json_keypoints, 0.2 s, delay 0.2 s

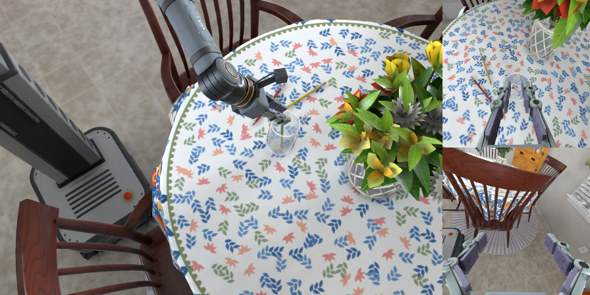R 599 -325 263, 30 82 -48, 95 -20 26, 106. L 440 582 191, 31 57 -77, 92 -39 8, 22. Camera 716 248 997, -33 19 -93, 56 83 -3
{"right": {"points": [562.7, -423.9, 320.9, 539.3, -312.8, 246.8, 658.5, -337.4, 279.5]}, "left": {"points": [403.4, 514.2, 282.4, 459.5, 574.0, 192.2, 420.8, 590.2, 188.8]}}

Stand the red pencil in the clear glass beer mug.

{"right": {"points": [562.9, -423.6, 321.2, 539.4, -312.7, 247.0, 658.6, -337.2, 279.6]}, "left": {"points": [385.9, 491.5, 305.6, 425.3, 561.7, 214.2, 397.7, 587.9, 232.1]}}
